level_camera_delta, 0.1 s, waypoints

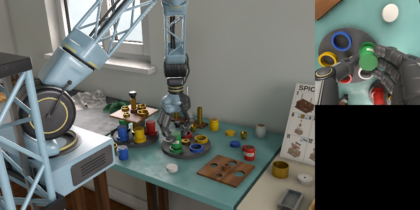R 43 618 1267, -2 100 -1, -96 -2 -29, 38, tips 0 -30 176, 30 22 177, 0 32 179, -30 22 177. Camera 713, -2 36 93, 100 5 0

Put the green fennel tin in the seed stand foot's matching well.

R500515500500500500485t500508498i500500500m500486496r500498500
